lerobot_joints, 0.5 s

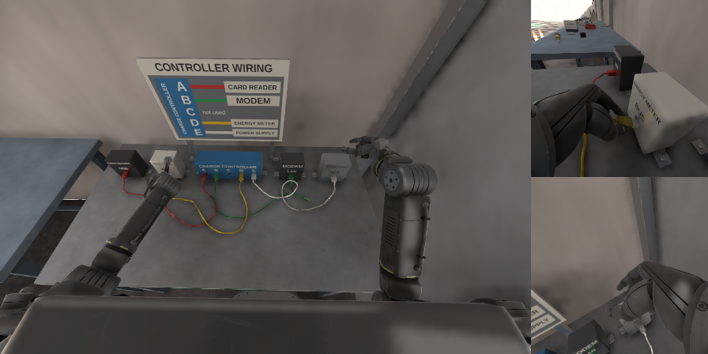R joints 2 12 9 130 19 -69 67, 519 -237 266, 59 61 -53, 72 -69 0, 18, tips 13 18 105, 12 61 105, 5 36 62, -9 34 55, -18 32 50. L joints 10 33 -19 90 -15 -71 135, 546 404 52, 67 0 -74, 7 -100 6, 4, tips 7 -27 103, 13 -50 106, 6 -38 52, -9 -36 47, -18 -35 42. Torso joints 825. Base. Camera 122 1 665, 57 1 -82, 2 -100 0
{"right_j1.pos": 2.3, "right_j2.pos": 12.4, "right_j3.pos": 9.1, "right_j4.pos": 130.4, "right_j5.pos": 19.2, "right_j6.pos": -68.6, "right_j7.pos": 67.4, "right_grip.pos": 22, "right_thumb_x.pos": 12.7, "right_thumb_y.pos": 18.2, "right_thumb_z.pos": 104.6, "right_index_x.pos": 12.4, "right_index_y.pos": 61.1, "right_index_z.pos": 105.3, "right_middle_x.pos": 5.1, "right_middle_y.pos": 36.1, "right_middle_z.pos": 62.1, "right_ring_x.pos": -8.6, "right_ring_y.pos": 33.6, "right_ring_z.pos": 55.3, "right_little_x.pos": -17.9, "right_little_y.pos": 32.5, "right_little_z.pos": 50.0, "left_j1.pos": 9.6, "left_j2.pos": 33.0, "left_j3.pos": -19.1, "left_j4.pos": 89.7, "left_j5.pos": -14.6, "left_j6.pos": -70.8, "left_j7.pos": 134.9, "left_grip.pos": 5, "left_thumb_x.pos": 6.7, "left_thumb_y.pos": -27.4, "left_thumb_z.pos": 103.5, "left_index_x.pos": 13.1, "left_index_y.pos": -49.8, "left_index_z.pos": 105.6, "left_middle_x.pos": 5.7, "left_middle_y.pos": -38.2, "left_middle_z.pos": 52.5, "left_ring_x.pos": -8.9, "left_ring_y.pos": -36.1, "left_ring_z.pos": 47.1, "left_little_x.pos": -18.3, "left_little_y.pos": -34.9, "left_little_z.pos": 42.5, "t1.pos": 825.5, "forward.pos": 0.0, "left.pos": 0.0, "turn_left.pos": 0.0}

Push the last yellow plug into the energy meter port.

{"right_j1.pos": 2.2, "right_j2.pos": 12.4, "right_j3.pos": 9.2, "right_j4.pos": 130.7, "right_j5.pos": 19.2, "right_j6.pos": -68.7, "right_j7.pos": 67.4, "right_grip.pos": 22, "right_thumb_x.pos": 12.9, "right_thumb_y.pos": 18.3, "right_thumb_z.pos": 104.6, "right_index_x.pos": 12.2, "right_index_y.pos": 60.8, "right_index_z.pos": 105.2, "right_middle_x.pos": 4.7, "right_middle_y.pos": 36.4, "right_middle_z.pos": 62.0, "right_ring_x.pos": -8.7, "right_ring_y.pos": 33.5, "right_ring_z.pos": 55.1, "right_little_x.pos": -17.4, "right_little_y.pos": 32.5, "right_little_z.pos": 49.3, "left_j1.pos": 6.1, "left_j2.pos": 34.8, "left_j3.pos": -18.8, "left_j4.pos": 93.0, "left_j5.pos": -15.9, "left_j6.pos": -70.1, "left_j7.pos": 134.9, "left_grip.pos": 0, "left_thumb_x.pos": 14.9, "left_thumb_y.pos": -52.0, "left_thumb_z.pos": 94.0, "left_index_x.pos": 18.1, "left_index_y.pos": -24.6, "left_index_z.pos": 92.6, "left_middle_x.pos": 5.7, "left_middle_y.pos": -38.3, "left_middle_z.pos": 52.5, "left_ring_x.pos": -9.0, "left_ring_y.pos": -36.3, "left_ring_z.pos": 47.0, "left_little_x.pos": -17.9, "left_little_y.pos": -34.9, "left_little_z.pos": 42.4, "t1.pos": 825.4, "forward.pos": 0.2, "left.pos": 0.0, "turn_left.pos": 0.0}
